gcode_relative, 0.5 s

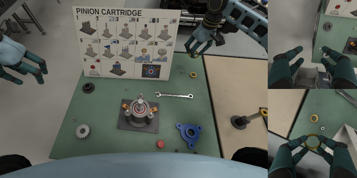R 562 -297 107, 1 -1 -100, -37 93 -1, 26, tips 19 -20 130, 19 22 130, -19 20 130, -19 -19 130. L 361 307 217, -1 0 -100, 0 -100 0, 48, tips 19 32 131, 19 -32 131, -19 -32 131, -19 32 131. Base. Camera 120 -2 544, 49 -1 -87, -3 -100 0

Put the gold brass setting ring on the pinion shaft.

T1 G91 G1 X-94.2 Y95.5 Z33.7 A0.2 B-0.2 C-0.1 S11.0
T2 G91 G1 X0.0 Y0.0 Z0.0 A0.0 B0.0 C0.0 S48.8
